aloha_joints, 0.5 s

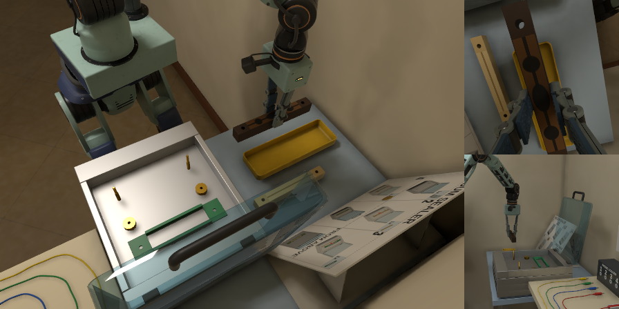R joints 0 29 32 102 -18 54 -42, 466 200 197, -1 0 -100, -99 15 1, 25. Torso joints 364. Base. Camera 820 -252 805, -43 39 -81, 63 77 4
[0.001, 0.511, 0.555, 1.788, -0.320, 0.948, -0.731, 0.18, 0.364, 0.000, 0.000, 0.000]

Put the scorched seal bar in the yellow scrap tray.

[-0.166, 0.725, 0.517, 1.660, -0.430, 0.879, -0.566, 0.00, 0.364, 0.000, 0.000, 0.000]
